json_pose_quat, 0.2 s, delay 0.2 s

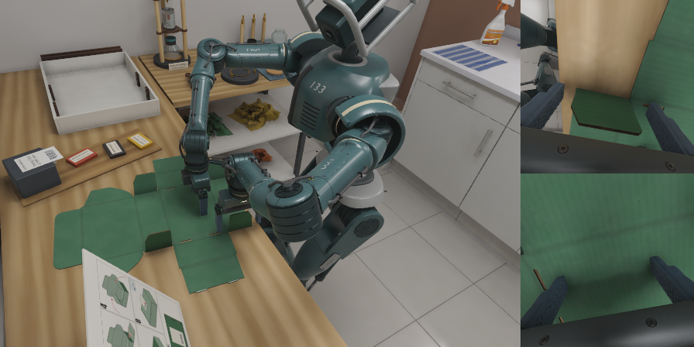R 425 32 835, 0 0 -100, -18 98 0, 104. L 321 159 851, 1 -1 -100, 98 18 1, 104. Base. Camera 453 849 1614, -19 -75 -64, -98 19 7
{"right": {"position": [0.425, 0.032, 0.835], "rotation": [0.001, 0.090, -0.996, 0.000], "gripper": 0.104}, "left": {"position": [0.321, 0.159, 0.851], "rotation": [0.006, 0.639, 0.769, 0.000], "gripper": 0.104}, "base": [0.000, 0.000, 0.000]}

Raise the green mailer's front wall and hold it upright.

{"right": {"position": [0.425, 0.030, 0.821], "rotation": [0.004, 0.090, -0.996, -0.004]}, "left": {"position": [0.331, 0.162, 0.852], "rotation": [0.004, 0.642, 0.766, 0.000]}}
